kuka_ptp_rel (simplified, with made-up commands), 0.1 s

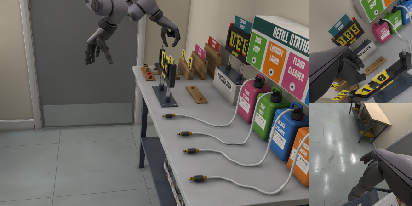R joints 52 -22 18 155 94 -15, 523 16 1025, 22 9 -97, -74 -63 -23, 96, tips 15 -12 123, 26 105 124, 5 106 125, -16 106 122, -40 102 103. L joints -13 2 104 -39 -83 79, 343 396 1029, 1 9 -100, -24 -97 -9, 17, tips 15 -31 124, 22 -63 126, 5 -63 126, -11 -40 66, -27 -38 59. Torso joints 716. Base. Camera 1720 -200 1453, -83 32 -45, 33 94 6

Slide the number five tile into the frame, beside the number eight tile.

R: PTP_REL {A1 -0.02, A2 0.01, A3 0.05, A4 -0.01, A5 0.03, A6 -0.02}
L: PTP_REL {A1 -3.53, A2 3.25, A3 2.58, A4 2.71, A5 -0.13, A6 1.81}
L: GRIP(17.9)
